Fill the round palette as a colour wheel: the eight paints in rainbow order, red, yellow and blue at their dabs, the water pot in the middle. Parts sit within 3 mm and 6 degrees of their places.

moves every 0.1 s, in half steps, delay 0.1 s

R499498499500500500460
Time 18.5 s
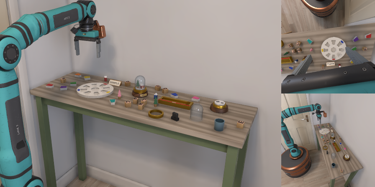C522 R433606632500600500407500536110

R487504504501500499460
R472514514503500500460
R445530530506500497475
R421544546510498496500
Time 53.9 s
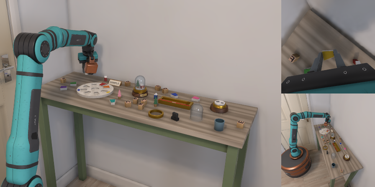C522 R419647702484595528587499550035

R550470406499398501500
R551484402499396501500
R553490400500394500500
R553496400500394500500
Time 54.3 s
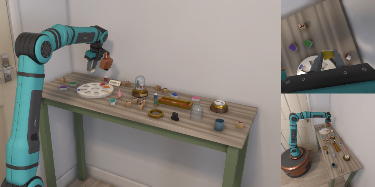C522 R428643687471594515544500590035

R551498399500394500500
R551500399499396499500
R551504399499396499500
R553508400499396499500
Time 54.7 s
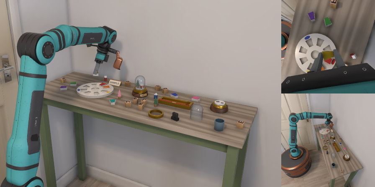C522 R437642670468594496484499599035

R553516400499394499500
R550528406499400499500
R543542416499408499500
R532550436499430499500
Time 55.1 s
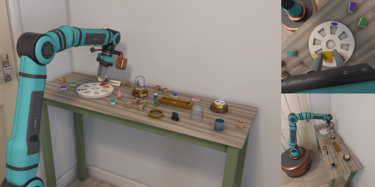C522 R445645656474595480437499577035

R519548460499456499500
R510536482500480500500
R503520491
hold
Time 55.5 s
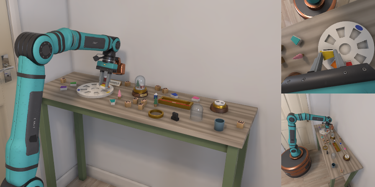C522 R449653648482594472415500553035

hold
hold
hold
R499506499
R499512499
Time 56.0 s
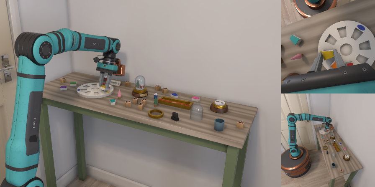C522 R449654647482594472415500553035

R499516499
R499516499
R500516500
R500514500
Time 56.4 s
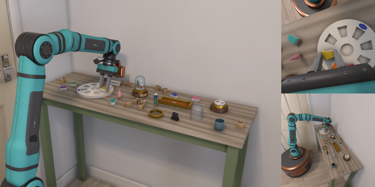C522 R449657647482594472415500553035

R500510500
hold
hold
hold
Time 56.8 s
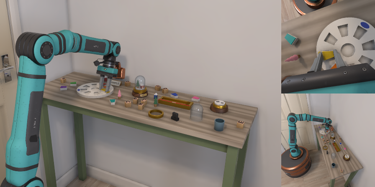C522 R449659648482594472415499553035

R499498499501500499514
hold
hold
R499498499500500500500
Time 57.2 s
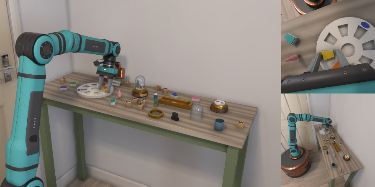C522 R449659648483595473415500553049

R499494499
R497474500
R492452503501498499500
R466430520513486493500
R437424539525470486500
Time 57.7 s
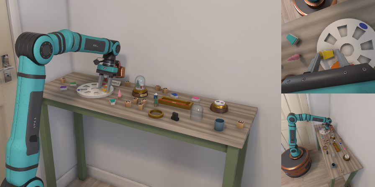C522 R449655648483595473415500552049

R406436559538458481500
R392456571544452481500
R382476578549450484500
R378488582551448488500
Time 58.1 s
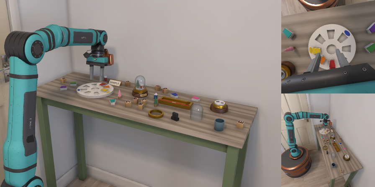C522 R434645658497600491405500531049

R374496584555446492500
R374504584555446495500
R381514579551450499500
R395522571545458502500
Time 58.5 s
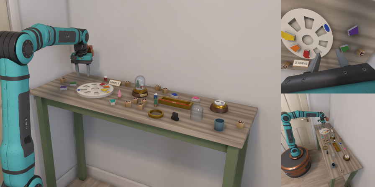C522 R413645672500598521400500500049

R424530552530472504500
R454532530
R478522514507494501500
hold
